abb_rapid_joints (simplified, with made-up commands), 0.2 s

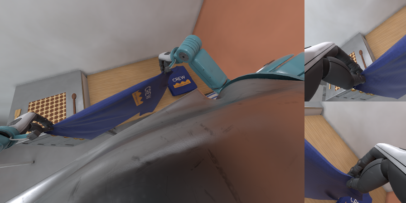R joints -1 37 -2 133 27 -89 26, 373 -297 1309, 0 0 -100, 100 0 0, 0, tips 11 32 125, 21 46 124, 4 49 126. L joints 43 76 -65 133 34 -63 67, 373 301 1308, 0 0 -100, -100 0 0, 0, tips 18 -35 125, 22 -51 126, 5 -50 125. Torso joints 716. Base. Head -32 65. Camera 61 -32 1751, 37 -22 -90, -52 -85 0
T_ROB_R: MoveAbsJ [-0.7,37.3,-2.2,133.3,27.2,-88.5,25.9], v10, fine, tool0;
T_ROB_R: g_MoveTo 0.4;
T_ROB_R: Set_thumb [11.5,31.7,124.6];
T_ROB_R: Set_index [21.0,45.6,124.0];
T_ROB_R: Set_middle [4.0,48.7,126.1];
T_ROB_L: MoveAbsJ [43.0,76.5,-65.3,133.1,34.1,-63.2,66.7], v10, fine, tool0;
T_ROB_L: g_MoveTo 0.1;
T_ROB_L: Set_thumb [17.6,-35.2,124.8];
T_ROB_L: Set_index [21.6,-50.7,125.7];
T_ROB_L: Set_middle [5.5,-49.9,124.7];
Set_torso [715.8];
Set_base [0.0,0.0,0.0];
Set_head [-31.6,64.6];

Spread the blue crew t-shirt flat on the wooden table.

T_ROB_R: MoveAbsJ [-0.4,37.3,-2.3,133.2,27.3,-88.7,25.8], v300, fine, tool0;
T_ROB_R: g_MoveTo 0.0;
T_ROB_R: Set_thumb [20.2,73.0,104.9];
T_ROB_R: Set_index [17.5,22.9,110.9];
T_ROB_R: Set_middle [5.2,34.9,117.9];
T_ROB_L: MoveAbsJ [43.1,76.4,-65.3,133.0,34.1,-63.3,66.6], v150, fine, tool0;
T_ROB_L: g_MoveTo 0.0;
T_ROB_L: Set_thumb [20.2,-74.2,104.4];
T_ROB_L: Set_index [18.0,-25.8,112.3];
T_ROB_L: Set_middle [5.0,-38.4,117.8];
Set_base [-13.6,17.9,-5.3];
